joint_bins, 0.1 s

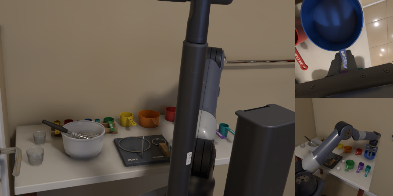R joints 44 55 45 0 80 -33, 493 -424 918, -1 1 -100, -20 -98 0, 15. Torso joints 445. Base. Camera -577 593 1491, 79 -51 -35, -52 -85 7

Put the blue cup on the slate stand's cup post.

125 117 140 128 127 131 20 128 128 128 128
